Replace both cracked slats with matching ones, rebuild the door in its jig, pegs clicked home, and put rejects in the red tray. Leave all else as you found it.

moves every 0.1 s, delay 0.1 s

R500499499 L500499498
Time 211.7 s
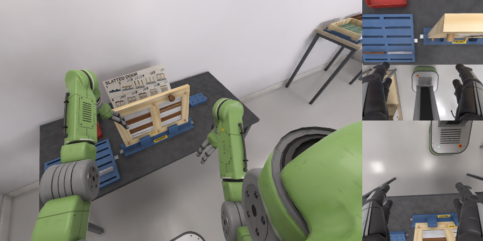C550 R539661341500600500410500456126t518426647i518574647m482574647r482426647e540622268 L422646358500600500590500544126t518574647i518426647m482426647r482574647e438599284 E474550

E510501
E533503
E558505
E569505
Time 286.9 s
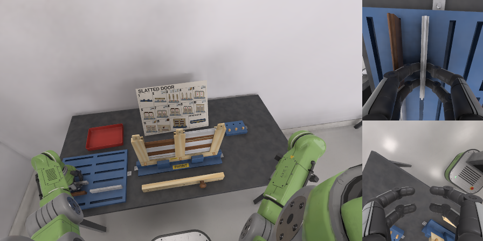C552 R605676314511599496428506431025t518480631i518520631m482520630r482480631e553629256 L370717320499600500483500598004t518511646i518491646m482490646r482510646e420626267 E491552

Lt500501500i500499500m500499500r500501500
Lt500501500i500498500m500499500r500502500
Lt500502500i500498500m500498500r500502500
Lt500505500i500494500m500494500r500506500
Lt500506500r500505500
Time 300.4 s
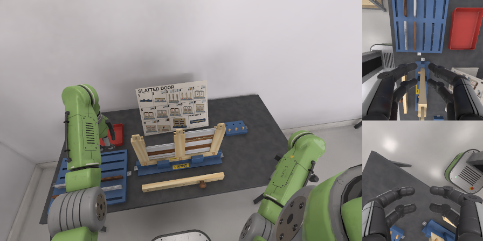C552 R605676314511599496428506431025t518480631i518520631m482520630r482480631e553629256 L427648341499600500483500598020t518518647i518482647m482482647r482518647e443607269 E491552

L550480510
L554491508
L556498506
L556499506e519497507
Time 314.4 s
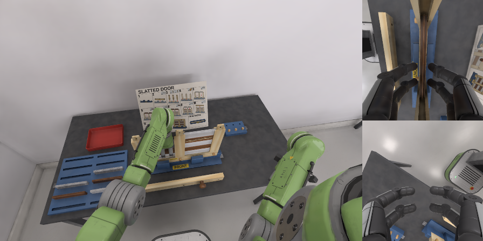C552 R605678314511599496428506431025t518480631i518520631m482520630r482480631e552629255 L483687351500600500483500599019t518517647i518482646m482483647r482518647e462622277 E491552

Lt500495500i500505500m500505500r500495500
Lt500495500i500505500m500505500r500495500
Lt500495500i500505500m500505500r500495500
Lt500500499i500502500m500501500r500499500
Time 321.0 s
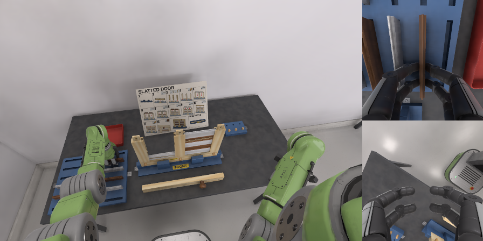C552 R605678314511599496428506431025t518480631i518520631m482520630r482480631e553629255 L409717351499600499485501599004t518509646i518489646m482490646r482510646e433624285 E491552

Lt500496499i500506498m500506498r500494498
Lt500501500i500499500m500499500r500501500
L500499499t500501500i500499500m500499500r500501500
Lt500502500i500498500m500499500r500502500
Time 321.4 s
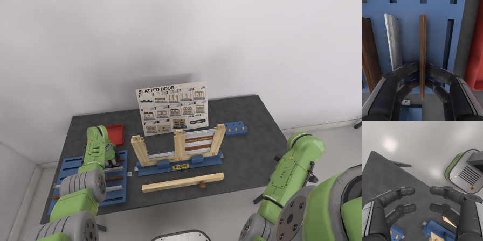C552 R605678314511599496428506431025t518480631i518520631m482520630r482480631e553629255 L409718351500600499485501599006t518510647i518488647m482489647r482511647e433624285 E491552

Li500498500m500498500r500502500
Lt500506500i500495500m500494500r500506500
hold
hold
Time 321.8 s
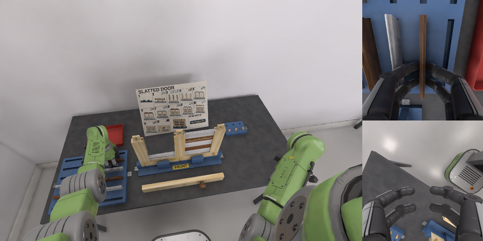C552 R605678314511599496428506431025t518480631i518520631m482520630r482480631e553629255 L409718351499600499485501599014t518515647i518484647m482485647r482515647e433624285 E491552

hold
hold
hold
L500490499
L500479499
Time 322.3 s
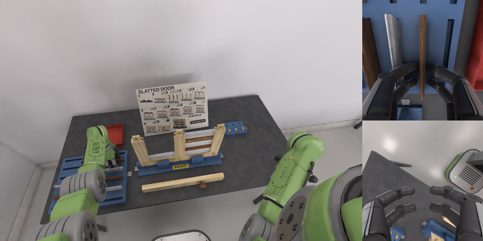C552 R605678314511599496428506431025t518480631i518520631m482520630r482480631e553629255 L409718351499600499485501599019t518518647i518482647m482482647r482518647e433624285 E491552

L501467499
L503459497
L508452496500500500500
L512449494
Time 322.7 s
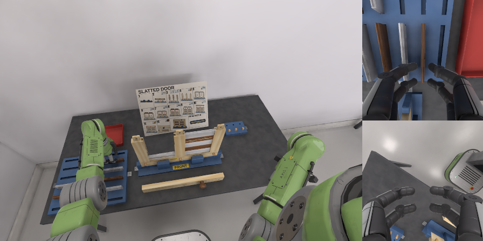C552 R605678314511599496428506431025t518480631i518520631m482520630r482480631e553629255 L410703351499600500485500599019t518518647i518482647m482482647r482518647e435625280 E491552

L514447493
Re500501501 L515447493e507485493
L515446493
L515446493499499499500
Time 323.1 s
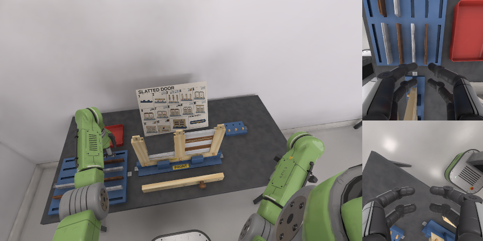C552 R606678314512599496428506431025t518480631i518520631m482520630r482480631e553630256 L415682349499600501485499599020t518518647i518482647m482482647r482518647e438623275 E491552

L516447492
L516446493
L518448493
L522450494
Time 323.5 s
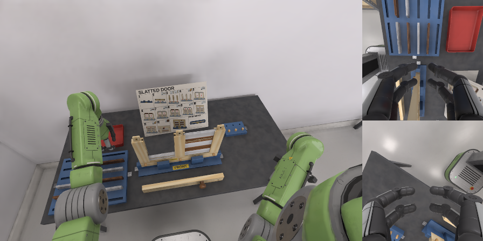C552 R605679314511599496428506431025t518480631i518520631m482520630r482480631e553631256 L422659346499600501484499599020t518518647i518482647m482482647r482518647e441615272 E491552

L531456496
L541465499
L549478502499499500500
L554489505
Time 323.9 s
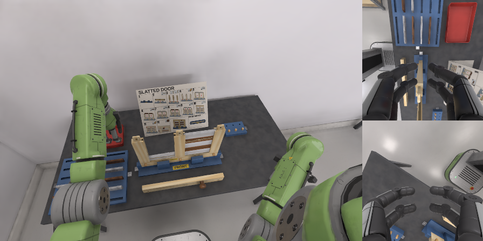C552 R605679314511599496428506431025t518480631i518520631m482520630r482480631e553631256 L436643345499600501484499599020t518518647i518482647m482482647r482518647e445605272 E491552

L555496506
L555499506
L554500506
L554500506
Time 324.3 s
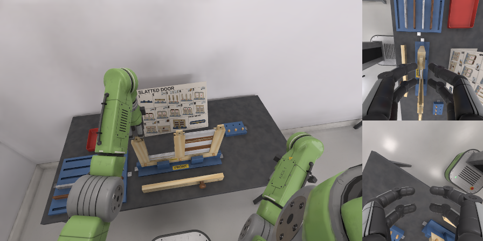C552 R605679314511599496428506431025t518480631i518520631m482520630r482480631e553631256 L460641348499600500483500599020t518518647i518482647m482482647r482518647e453604275 E491552

L554501506
L551506505
L533525503
L513544501
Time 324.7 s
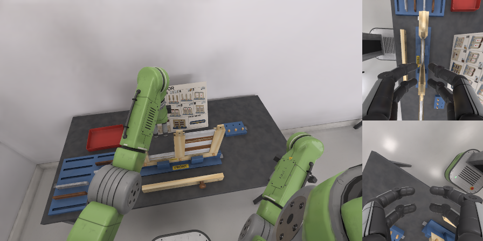C552 R605679314511599496428506431025t518480631i518520631m482520630r482480631e552631255 L482643351498600499483500599020t518518647i518482647m482482647r482518647e462605280 E491552

L500554499
L497556498
L497556498
L498555499
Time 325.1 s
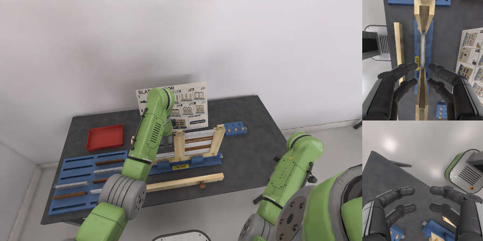C552 R605679314511599496428506431025t518480631i518520631m482520630r482480631e552631255 L483666351499600499483501599020t518518647i518482647m482482647r482518647e463618279 E491552

L499552499
L499549499
L498541499
L498533499
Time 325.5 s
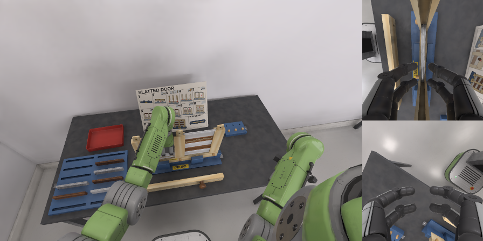C552 R605679314511599496428506431025t518480631i518520631m482520630r482480631e552631255 L483688351499600499483501599020t518518647i518482647m482482647r482518647e462627277 E491552

L498525499
L498520499
L498511499
hold
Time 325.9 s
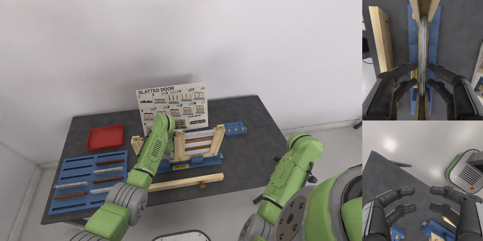C552 R605679314511599496428506431025t518480631i518520631m482520630r482480631e552631255 L483698351499600499483501599020t518518647i518482647m482482647r482518647e462629277 E491552

L499500499501500499500
hold
hold
hold
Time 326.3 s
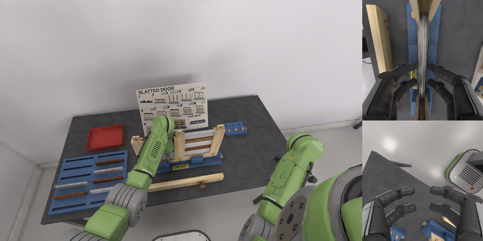C552 R605679314511599496428506431025t518480631i518520631m482520630r482480631e552631256 L483698351500600500483500599020t518518647i518482647m482482647r482518647e462630277 E491552

hold
hold
L499499498
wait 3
Lt500494500i500505500m500506500r500494500
hold
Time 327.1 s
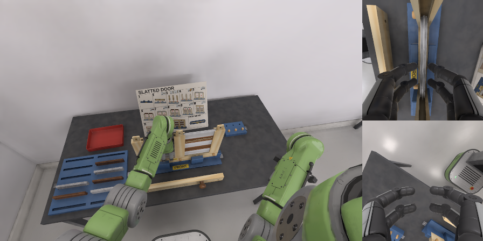C552 R605679314511599496428506431025t518480631i518520631m482520630r482480631e552631256 L483698351500600500483500599019t518518647i518482647m482482647r482518647e462630276 E491552

Lt500494500i500505500m500506500r500494500
Lt500494500i500505500m500506500r500494500
Lt500494500i500505500m500506500r500494500
Lt500500499i500505500m500502500r500497500
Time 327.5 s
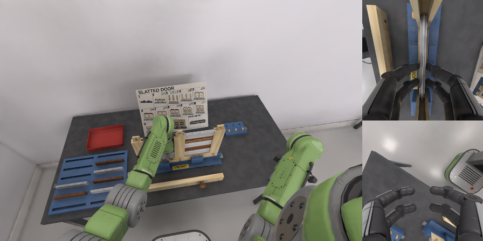C552 R605679314511599496428506431025t518480631i518520631m482520630r482480631e552631255 L483698351500600500483500599007t518511647i518487647m482488648r482512647e462630276 E491552

L499500499t500493496i500509496m500510495r500491496
Lt500487493i500517491m500519490r500483491
Lt500482491i500523487m500525486r500476486
Lt500483492m500524488r500477488
Li500522489m500523488
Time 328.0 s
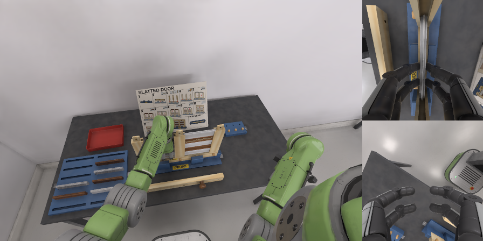C552 R605679314511599496428506431025t518480631i518520631m482520630r482480631e552631255 L483698351500600500483500599004t518510646i518489646m482490647r482510646e462630277 E491552

hold
L499494499
L499485499
L499474499
L499465498
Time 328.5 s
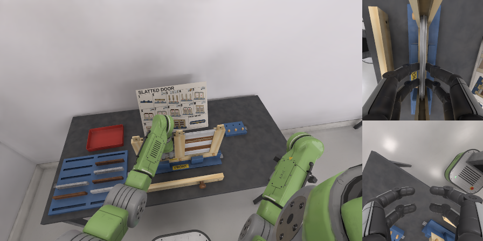C552 R605679314511599496428506431025t518480631i518520631m482520630r482480631e552631255 L483696351500600500483500599004t518509646i518489646m482490647r482510646e462630276 E491552

L499458499
L500455499
L500455499
L499455499
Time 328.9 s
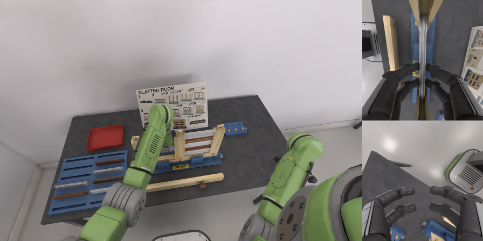C552 R605679314511599496428506431025t518480631i518520631m482520630r482480631e552630256 L483679351500600501483499599004t518509646i518489646m482490647r482510646e462626276 E491552

L499454500
L499454499
L500454499
L499454499
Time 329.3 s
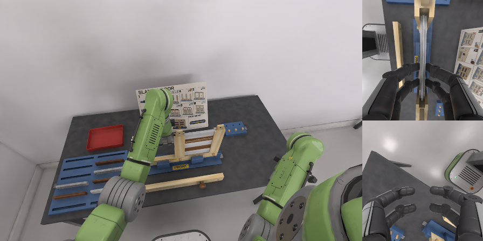C552 R605679314511599496428506431025t518480631i518520631m482520630r482480631e552631255 L483660351500600501483499599004t518509646i518489646m482490647r482510646e463618279 E491552

L498454499
L495455498
L482465497
L463482494
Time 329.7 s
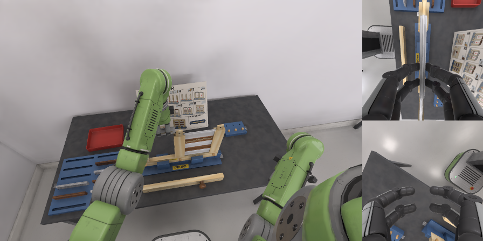C552 R605679314511599496428506431025t518480631i518520631m482520630r482480631e552630255 L482641351500600501483499599004t518509646i518489646m482490647r482510646e463606281 E491552

L449495492
L444499491
L443500491
L444499492
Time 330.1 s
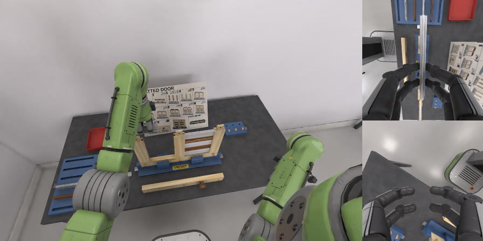C552 R605679314511599496428506431025t518480631i518520631m482520630r482480631e552630255 L464637348500600501483500599004t518509646i518489646m482490647r482510646e455602276 E491552

L445499492
Re500501500 L446500493e482490493
L447506497500500501500
L450514505502499502500
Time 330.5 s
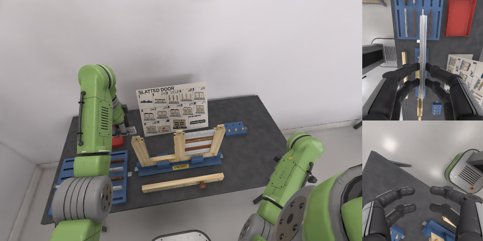C552 R605679314511599496428506431025t518480631i518520631m482520630r482480631e553631256 L440637345501600500483500599004t518509646i518489646m482490647r482510646e447600273 E491552

L462525515504497502500
L478534526506496503500
L492540532507496503500
L500541534507497503500
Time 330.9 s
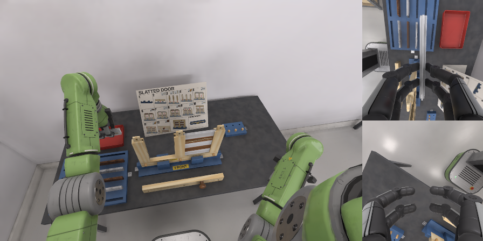C552 R605679314511599496428506431025t518480631i518520631m482520630r482480631e553631256 L424647352499600504480496598004t518509646i518489646m482490647r482510646e441607277 E491552

L504540534508496502500
L505540535508496502500
L505539533508496502500
L505536531508496502500
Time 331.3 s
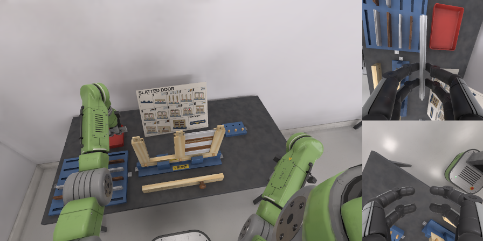C552 R605679314511599496428506431025t518480631i518520631m482520630r482480631e553631255 L424665366495599512475487596004t518509646i518489646m482490647r482510646e441615284 E491552

L504529525507497502500
L503520518505498502500
L503512510
hold
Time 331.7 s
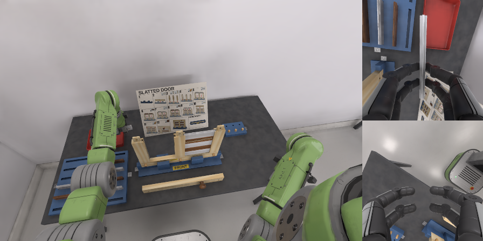C552 R605679314511599496428506431025t518480631i518520631m482520630r482480631e553631255 L425678377492598519471480594004t518509646i518489646m482490647r482510646e442617289 E491552

L502500499502500500500
L501499499
hold
hold
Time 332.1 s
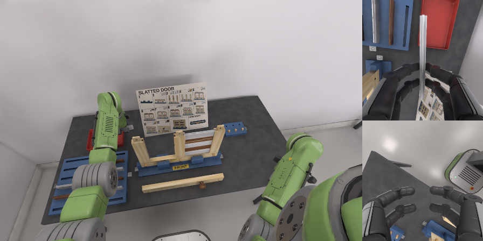C552 R605679314511599496428506431025t518480631i518520631m482520630r482480631e553631255 L426679379491597521471478593004t518509646i518489646m482490647r482510646e442618289 E491552

hold
hold
B506506500
B516515501
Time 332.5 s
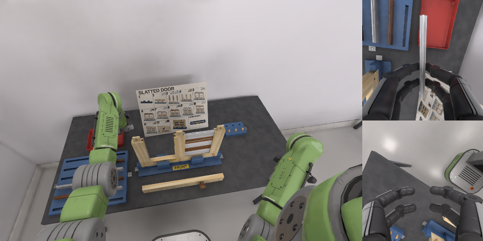C552 R605679314511599496428506431025t518480631i518520631m482520630r482480631e553631255 L426679379491597521471477593004t518509646i518489646m482490647r482510646e442618289 E491552

B527526501
B535534501
B541540502
B542541502
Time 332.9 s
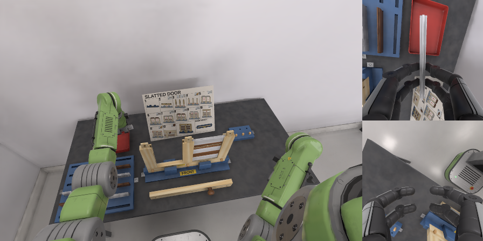C551 R604680314511599497428506431025t518480631i518520631m482520630r482480631e553631255 L424679380491597521471477593004t518509646i518489646m482490647r482510646e443618289 E491552

B540539502
B534533501
B525524501
B513513501
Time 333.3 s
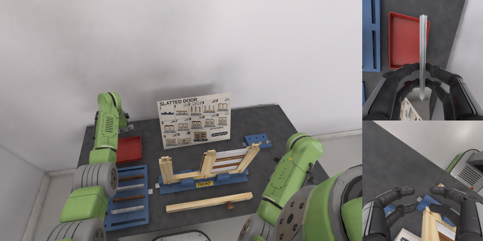C552 R606679313512599496428506431025t518480631i518520631m482520630r482480631e556631252 L427680378492597521471478593004t518509646i518489646m482490647r482510646e446618286 E491552

L504496496
hold
hold
hold
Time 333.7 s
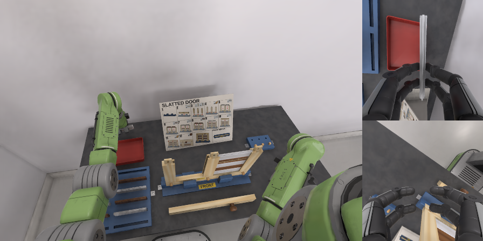C552 R606679313511599497428506431025t518480631i518520631m482520630r482480631e552631255 L426679379491597521471477593004t518509646i518489646m482490647r482510646e442618289 E491552

Lt500485493i500523488r500477488
hold
hold
hold
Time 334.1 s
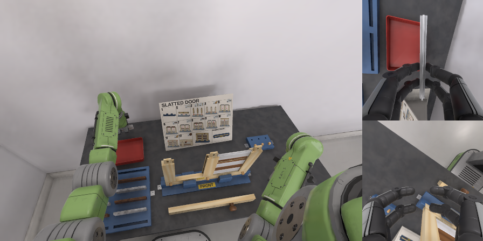C552 R606679314512599496428506431025t518480631i518520631m482520630r482480631e553631255 L426679379491597521471478593004t518509646i518489646m482490647r482510646e443618289 E491552

hold
hold
Re501504502 L500508499502499500500e500509499
L498519499503498501500
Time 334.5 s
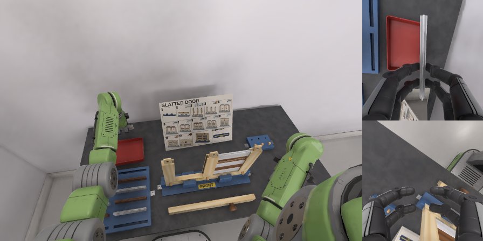C552 R605679314511599496428506431025t518480631i518520631m482520630r482480631e552631256 L426679379491597522471477593004t518509646i518489646m482490647r482510646e442618289 E491552

L498531498505497501500
L498538499507496502500
L498547498508495502500
L498549498508495502500
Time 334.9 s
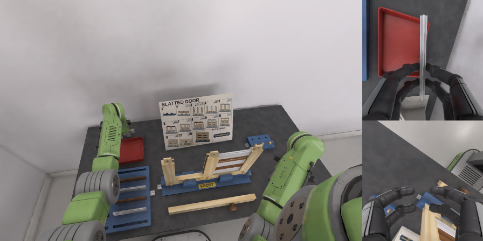C552 R605678314511599496428506431025t518480631i518520631m482520630r482480631e553631255 L425692379488595528467470590004t518510646i518489646m482490647r482510646e443623286 E491552

L499547498506496502500
L499542499504498501500
L500534499
L500524499
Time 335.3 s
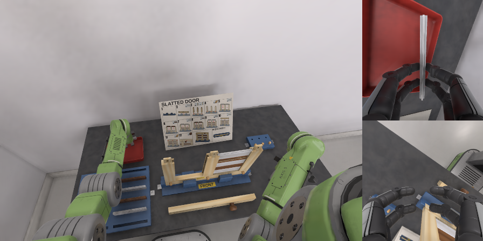C552 R605678314511599496428506431025t518480631i518520631m482520630r482480631e553631256 L424711379485593533464463586004t518510646i518489646m482490647r482510646e443627285 E491552

L500516499
L500512498t500489495i500517491m500518492r500482491
L500506498t500496499i500506498m500506498r500494498
Lt500501500i500499500m500499500r500501500
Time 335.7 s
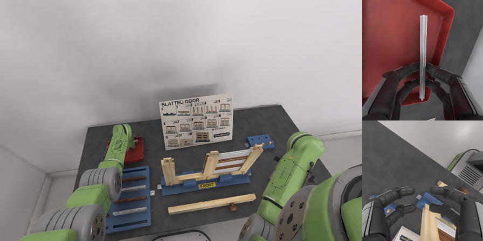C552 R605678314511599496428506431025t518480631i518520631m482520630r482480631e553631255 L424718379485593534464463586004t518510646i518489646m482489647r482510646e443626289 E491552

Lt500501500i500499500m500499500r500501500
Lt500502500i500499500m500498500r500501500
Lt500502499i500498499m500498499r500502499
Lt500506499i500495499m500495499r500506499
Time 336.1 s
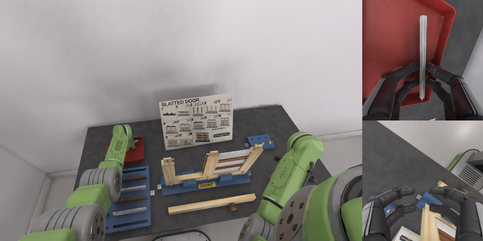C552 R605678314511599496428506431025t518480631i518520631m482520630r482480631e553631256 L424718379485593534464463586009t518512647i518487647m482487647r482512647e443626289 E491552

Lt500505500i500494500m500495500r500506500
Li500496500
hold
Lt500501500
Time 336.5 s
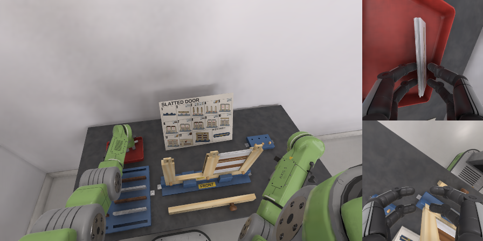C552 R605678314511599496428506431025t518480631i518520631m482520630r482480631e553631255 L424718379485593534464463586019t518517647i518482646m482482647r482518647e443626289 E491552

hold
hold
L500494497i500500501
L501488495
L502485493
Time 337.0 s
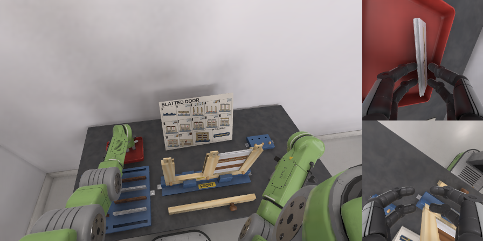C552 R605678314511599496428506431025t518480631i518520631m482520630r482480631e553631255 L424718379485593534464463586020t518518647i518481646m482482647r482518647e443626288 E491552

L503483493i500501500
L503480491
L502477486499501500500
L499477473495503499500
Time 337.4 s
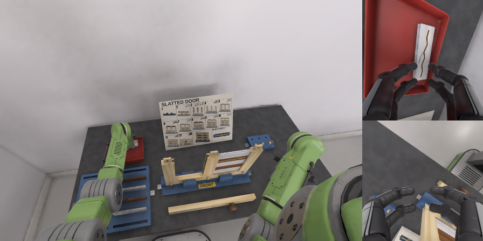C552 R605678314511599496428506431025t518480631i518520631m482520630r482480631e553631256 L426710376485593534464463585020t518518647i518482647m482482647r482518647e444630281 E491552

L495480461491506497500
L491486452489507497500
L489490448488508496500
L489492447487509496500
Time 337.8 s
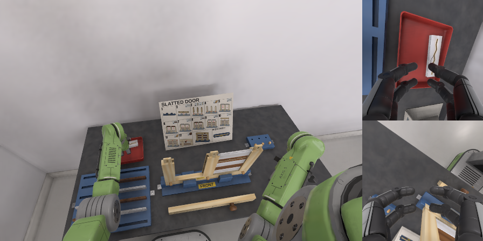C552 R605678314511599496428506431025t518480631i518520631m482520630r482480631e553631256 L424702361490596526469472591020t518518647i518482647m482482647r482518647e444633269 E491552

L489492448486509496500
L490494452487508497500
L491494457488507497500
L493496467491505497500
